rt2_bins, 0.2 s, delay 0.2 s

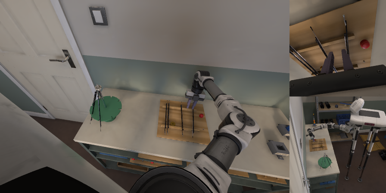R 830 23 68, -26 -4 -97, 29 -96 -4, 22. Base. Head 30 47. Camera 239 40 710, 59 34 -73, 50 -87 0

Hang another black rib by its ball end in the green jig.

0 131 124 127 127 129 126 203 128 128 128 128 128
